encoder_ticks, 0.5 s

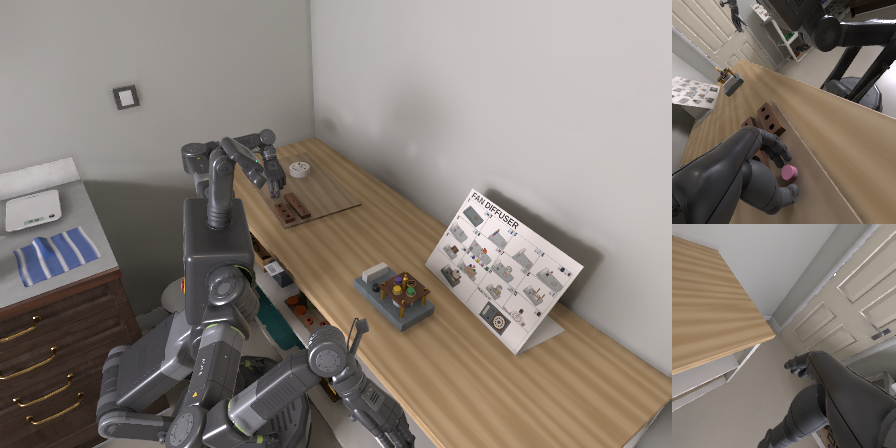R joints 119 112 -73 114 -109 97 -141, 299 -603 183, 0 0 -100, 70 -72 0, 96, tips 15 -12 123, 21 106 124, 4 106 125, -13 107 122, -28 104 102. L joints 96 104 -88 84 128 -96 -104, 275 565 27, 0 0 -100, -11 99 0, 30, tips 15 -24 124, 24 -70 125, 6 -68 125, -10 -41 66, -21 -39 60. Torso joints 165. Base. Camera 90 -1040 1033, 22 78 -59, 96 -28 -1
3402,3317,1221,3342,807,3148,448,96,15,-12,123,21,106,124,4,106,125,-13,107,122,-28,104,102,3135,3233,1043,3000,3500,958,867,30,15,-24,124,24,-70,125,6,-68,125,-10,-41,66,-21,-39,60,165,0,0,2048

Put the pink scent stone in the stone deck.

3402,3317,1221,3342,807,3148,448,96,15,-12,123,21,106,124,4,106,125,-13,107,122,-28,104,102,3135,3234,1043,3000,3501,958,866,16,15,-31,124,24,-62,125,6,-59,125,-10,-41,65,-21,-39,60,165,0,0,2048
